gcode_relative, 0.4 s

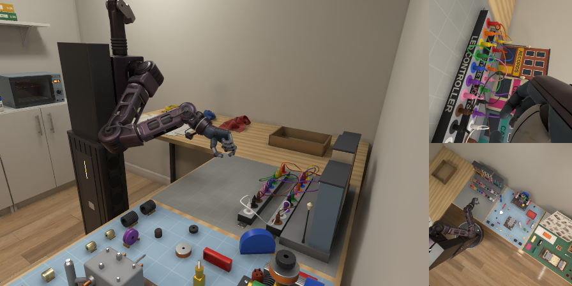R 36 -589 149, -38 -65 -66, 86 -51 1, 9, tips 14 24 90, 15 54 91, 6 37 63, -9 34 55, -18 34 49. Base. Camera -612 -1045 490, 74 58 -35, 63 -78 3

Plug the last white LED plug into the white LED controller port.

G91 G1 X9.7 Y17.6 Z10.4 A2.8 B-1.1 C6.0 S9.1
